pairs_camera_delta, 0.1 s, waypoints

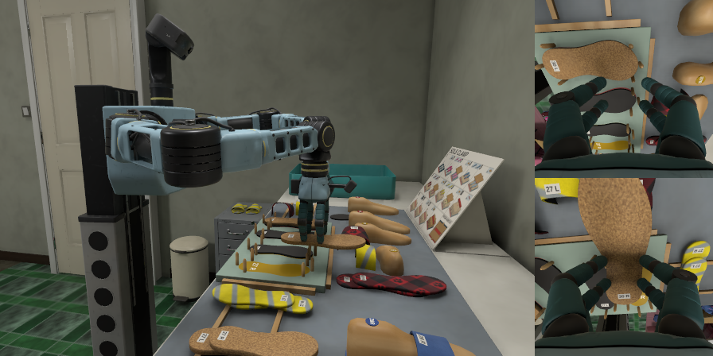R 107 126 759, 1 99 16, -29 16 -94, 40, tips 18 -29 130, 19 28 130, -19 27 130, -19 -27 130. L 145 67 1017, 0 99 17, 96 5 -27, 45, tips 18 31 131, 19 -30 131, -19 -31 131, -19 31 131. Base. Camera 366, 0 -99 -17

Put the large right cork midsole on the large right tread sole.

R: position x=-34 y=-24 z=+105 rotation rx=+0.9 ry=-0.1 rz=+0.5 grip=-15 thumb thumb_x=+0 thumb_y=+21 thumb_z=-6 index index_x=+0 index_y=-32 index_z=-13 middle middle_x=+0 middle_y=-30 middle_z=-12 ring ring_x=+0 ring_y=+31 ring_z=-12 | L: position x=+51 y=-25 z=+69 rotation rx=+0.2 ry=-32.9 rz=-6.0 grip=-1 thumb thumb_x=+0 thumb_y=+0 thumb_z=+0 index index_x=+0 index_y=+0 index_z=+0 middle middle_x=+0 middle_y=+0 middle_z=+0 ring ring_x=+0 ring_y=+1 ring_z=+0 | base forward=+0 left=+0 turn_left=+0.0
